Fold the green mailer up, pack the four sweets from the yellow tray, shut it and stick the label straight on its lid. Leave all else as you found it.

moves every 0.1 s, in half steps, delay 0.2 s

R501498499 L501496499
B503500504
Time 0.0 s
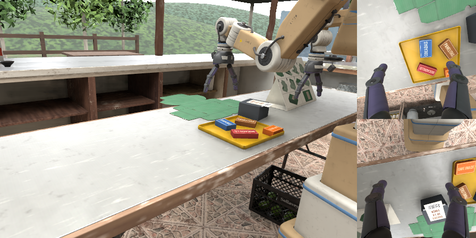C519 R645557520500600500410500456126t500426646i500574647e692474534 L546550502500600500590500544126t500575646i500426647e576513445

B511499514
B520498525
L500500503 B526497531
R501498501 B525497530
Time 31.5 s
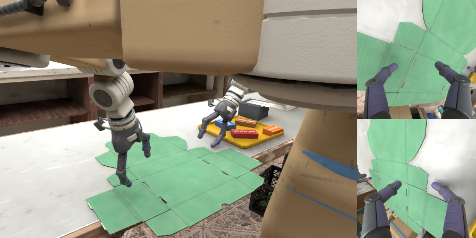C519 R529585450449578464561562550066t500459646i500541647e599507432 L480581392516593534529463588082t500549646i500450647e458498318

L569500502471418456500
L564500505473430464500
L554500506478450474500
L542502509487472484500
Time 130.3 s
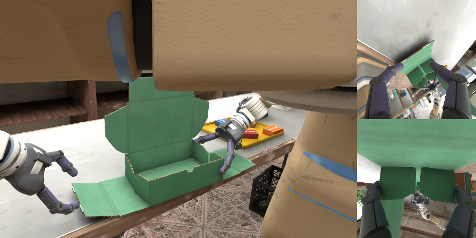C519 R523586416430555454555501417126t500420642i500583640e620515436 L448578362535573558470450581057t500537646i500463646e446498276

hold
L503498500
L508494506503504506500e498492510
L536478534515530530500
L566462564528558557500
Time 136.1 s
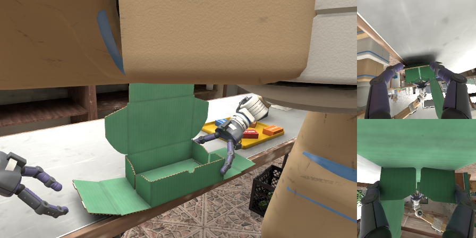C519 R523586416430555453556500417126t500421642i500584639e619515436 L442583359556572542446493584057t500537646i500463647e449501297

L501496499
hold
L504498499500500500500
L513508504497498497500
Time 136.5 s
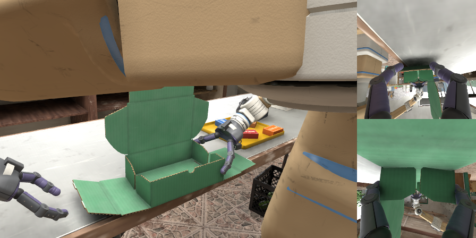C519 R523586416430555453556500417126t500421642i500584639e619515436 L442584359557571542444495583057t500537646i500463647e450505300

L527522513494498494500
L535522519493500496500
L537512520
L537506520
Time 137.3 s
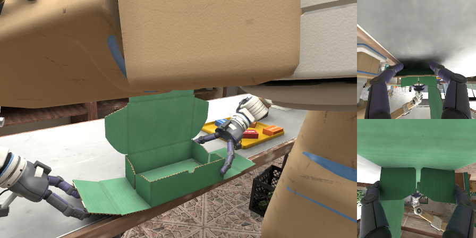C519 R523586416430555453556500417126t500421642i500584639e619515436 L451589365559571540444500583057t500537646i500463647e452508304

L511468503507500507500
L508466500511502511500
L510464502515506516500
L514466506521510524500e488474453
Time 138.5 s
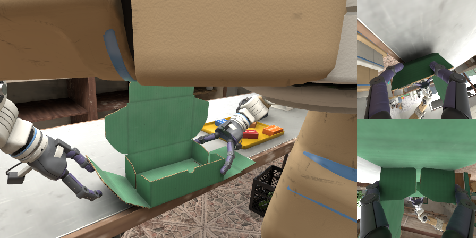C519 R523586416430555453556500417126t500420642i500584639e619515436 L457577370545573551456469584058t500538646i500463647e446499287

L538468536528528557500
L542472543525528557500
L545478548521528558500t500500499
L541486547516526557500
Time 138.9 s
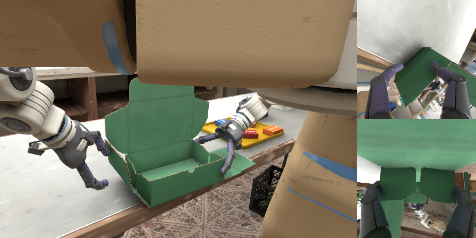C519 R523586416430555454556500417126t500420642i500584639e619515436 L463571377527576560491440580058t500538646i500463647e446496283

L538490544514522554500
L522494526508512531500
L508496509503504511500t500502500
Lt500502501
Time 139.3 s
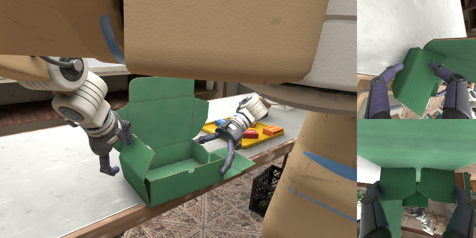C519 R523586416430555454556500417126t500420642i500584639e619516436 L470569386509575565529435571057t500536645i500463647e447494291

L501498499t500502501
L504498501501502504500t500502501
L508502511504510518500e504496521
L514504523507518533500
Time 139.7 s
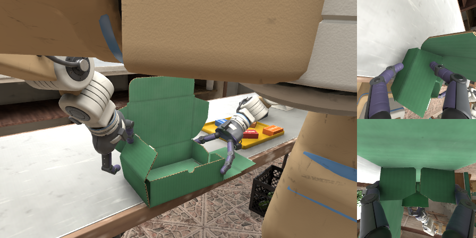C519 R523586416430555454556500417126t500420642i500584639e620516436 L471569387508575566530435570058t500537646i500463647e447493293

L517504528507520541500
L517504528505520540500
L511502517503512525500
hold
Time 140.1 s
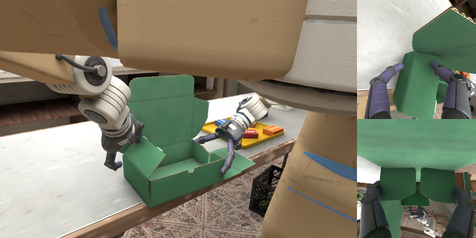C519 R523586416430555454555500417126t500420642i500584639e619516436 L473570392499573569553442562058t500538646i500463647e449493298

Lt500501500
hold
hold
Rt500504502i500493503 L507504507500506514500
Rt500499500i500500501 L513510513501514527500
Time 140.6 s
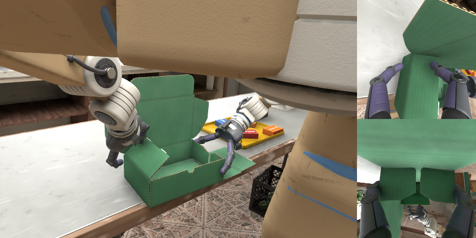C519 R523586416430555454555500417126t500420642i500584639e620516436 L474570393496572569559446560058t500538646i500463647e450493302

Rt500499499i500501499 L514514517498516533500
L513514516498514530500t500500499
L510506510498510521500
hold
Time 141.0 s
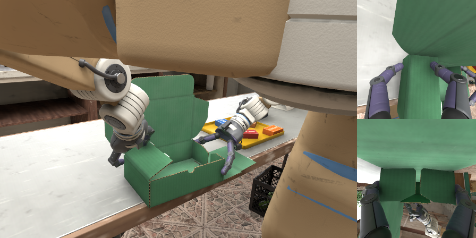C519 R523586416430555454555500417126t500418641i500586639e619516436 L475572396491571570571455555058t500538646i500463647e452494307

Rt500498500 Lt500501501
Rt500503502i500491505
Rt500510505i500484508
Rt500512505i500485507
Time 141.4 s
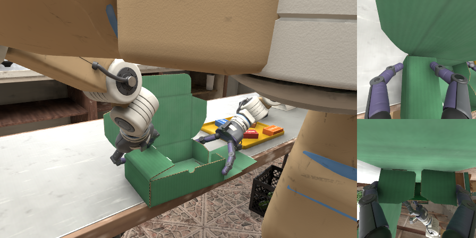C519 R523587416430555454555500417126t500417640i500587637e620516436 L476573397487570570577463552058t500538645i500463647e453494310

Rt500510505i500487506 L501500499
Rt500504502i500492504
Rt500501501i500496503
Rt500499500i500498501
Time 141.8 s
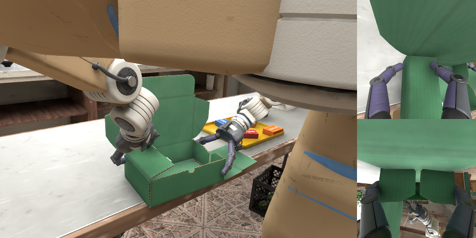C519 R523587416430555454555500417126t500420641i500584639e620516436 L476573397487570570577462552058t500538646i500463647e453494310

Ri500498501 L501504499500500503500
Rt500501500i500499500 L506514500496500507500
Rt500500499i500501499 L507522501493502510500
L508526503493502510500t500499500
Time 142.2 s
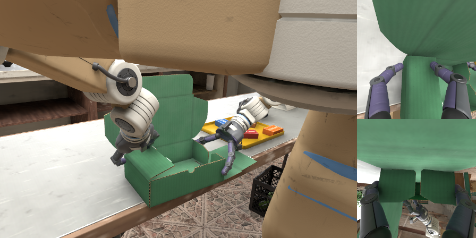C519 R523587416430555454555500417126t500417641i500586639e620516436 L476574397487570570577462552058t500538646i500463647e453495310

L507520501494500508500
Ri500498501
Rt500502501
Ri500497501
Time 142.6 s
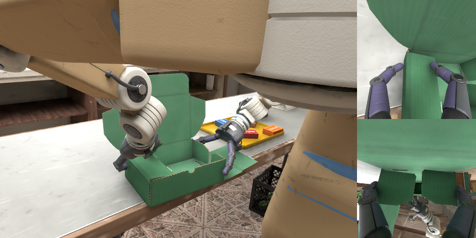C519 R523587416430555454555500417126t500415639i500588637e619516436 L477579398483572567580470553058t500538646i500463647e456497315

Rt500498499i500502499 Lt500498500i500501500
Rt500503502i500491505 L500502497499500504500t500495500i500505500
Rt500512506i500478510 L501508499498500510500
Rt500519508i500467512 L501512499496500516500t500495500i500505500
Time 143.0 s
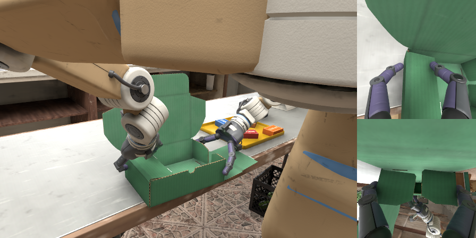C519 R523587416430555454555500417126t500415638i500588637e620516436 L477579398482572567580471553058t500537646i500463647e456497316

Ri500472509 L501512499494500517500t500499500i500502500
Rt500510504i500481507 L501512499493498515500t500495499i500509499
Rt500505503i500489505 L497510497491498514500i500509498
Rt500502501i500494503 L497508497493500513500t500494499i500510498
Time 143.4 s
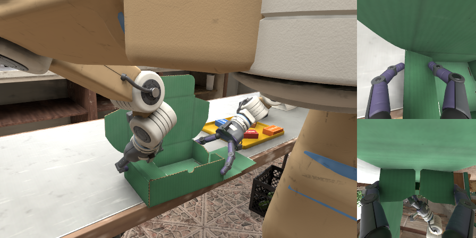C519 R523587416430555453556500417126t500420641i500582640e619516436 L477582398475572565582481554050t500534646i500467647e459498320

Rt500500501i500497501 L496508496496500513500t500493499i500510498
Rt500499500i500499501 L496506496498500510500t500492499i500510499
Rt500498499i500500501 L496506496499498507500t500491498i500510498
Ri500501500 L496504496500498506500t500491498i500512498
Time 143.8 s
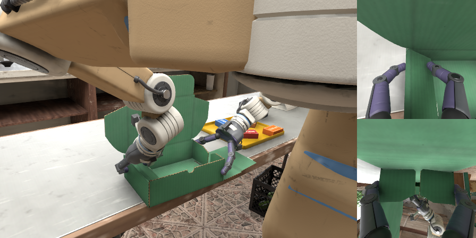C519 R523587416430555454556500417126t500417641i500584639e619516436 L476584397468572562583491554040t500530646i500473645e462499324

Rt500500499 L496502496500500506500t500491498i500513497
Ri500500499 L494502494t500491498i500513497
L493502496501500501500t500490498i500514497
Rt500501501i500500501 L494500497503498503500t500489497i500514496
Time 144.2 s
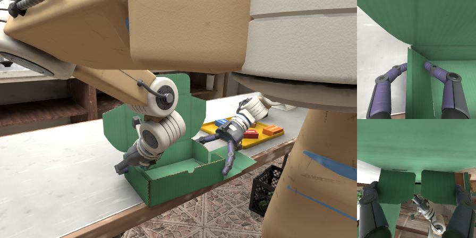C519 R523587416430555454556500417126t500415639i500587638e619516436 L475585397465571561584494555029t500524645i500478645e463500325

Rt500504503i500494504 L496500496t500488497i500514496
Rt500510506i500483508 L496498496503500500500t500488497i500514496
Rt500514506i500478509 L496498496503500500500t500489496i500515495
Rt500508504i500487506 L496498496503500503500t500488496i500517495
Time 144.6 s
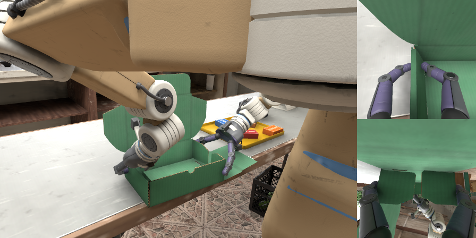C519 R523587416430555454555500417126t500415640i500587638e619516436 L473585397463569562583495555015t500517644i500485644e463500325

Rt500504502i500493504 L496498496503500503500
Rt500501501i500496502 Lt500490496i500512496
Rt500501500i500498501 Lt500487495i500515494
Rt500499500i500499501 Lt500484494i500517493
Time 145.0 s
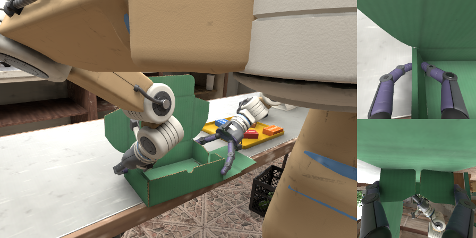C519 R523587416430555454556500417126t500419641i500584640e620516436 L473585396463568563583495555014t500517645i500487644e463500324

Rt500499500i500500501 Lt500482493i500520491
Rt500499500i500501500 Lt500481491i500522489
Rt500502501i500498501 Lt500479491i500525488
Rt500502501i500498501
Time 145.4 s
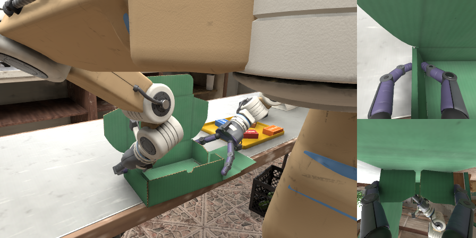C519 R523587416430555454556500417126t500416641i500586640e619516436 L473585396462568563583495555014t500517645i500487645e463500324

Lt500480491
hold
hold
hold
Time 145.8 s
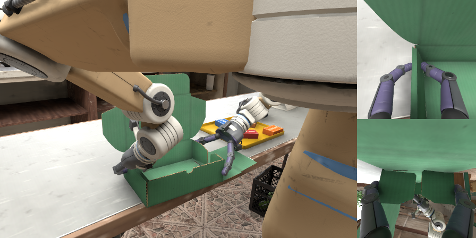C519 R523587416430555454556500417126t500415640i500587639e619516436 L473585396463568563583495555013t500516645i500487645e462500324

L500506500499500507500t500482492i500523489
L499514501496502516500t500485493i500520491
Rt500501501 L499518501496502516500t500486495i500518493
L497520500498502513500t500488496
